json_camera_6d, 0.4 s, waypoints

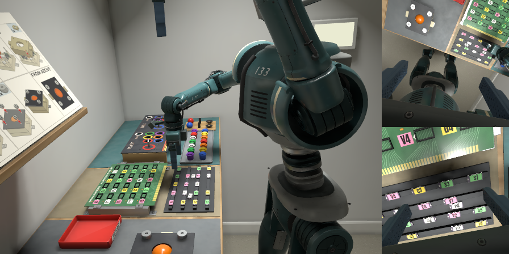R -53 118 1232, 7 94 34, 8 -35 93, 110. L -71 -235 794, 7 94 34, -7 -34 94, 110. Base. Camera 1482, -7 -94 -34
{"right": {"position": [-0.053, 0.118, 1.232], "rotation": [-0.994, 0.032, 0.102, 0.085, -0.345, 0.935], "gripper": 0.110}, "left": {"position": [-0.071, -0.235, 0.794], "rotation": [-0.995, 0.086, -0.047, -0.073, -0.335, 0.939], "gripper": 0.110}, "base": [0.000, 0.000, 0.000]}

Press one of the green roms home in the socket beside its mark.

{"right": {"position": [-0.053, 0.126, 1.235], "rotation": [-0.994, 0.034, 0.106, 0.088, -0.346, 0.934], "gripper": 0.070}, "left": {"position": [-0.071, -0.235, 0.795], "rotation": [-0.995, 0.086, -0.047, -0.073, -0.335, 0.939], "gripper": 0.110}, "base": [0.000, 0.000, 0.000]}
